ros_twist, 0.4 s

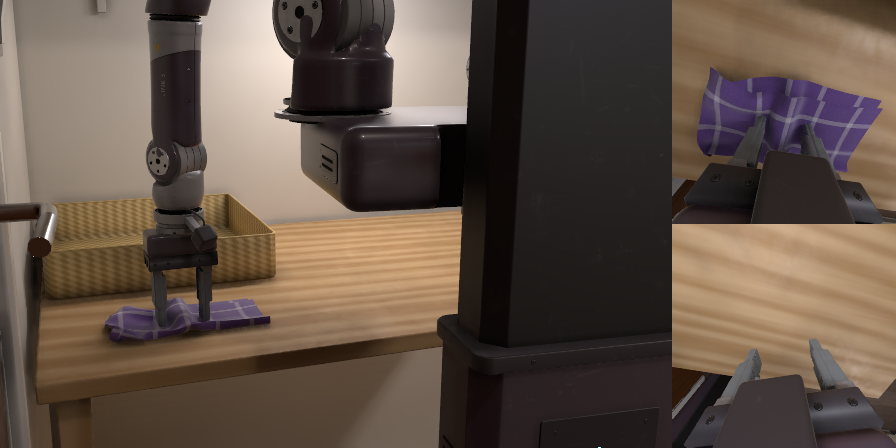R 372 -149 131, 0 -1 -100, 50 -87 1, 70. L 280 354 14, 1 0 -100, 15 -99 0, 51. Base. Camera -738 386 379, 94 -24 -23, -24 -97 1

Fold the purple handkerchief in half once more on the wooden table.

right_twist: {linear: {x: 0.000, y: 0.001, z: 0.000}, angular: {x: 0.00, y: 0.00, z: 0.00}}
right_gripper: {position: 0.070}
left_twist: {linear: {x: 0.000, y: -0.008, z: 0.000}, angular: {x: 0.00, y: 0.00, z: 0.00}}
left_gripper: {position: 0.031}
cmd_vel: {linear: {x: 0.000, y: 0.000}, angular: {z: 0.000}}
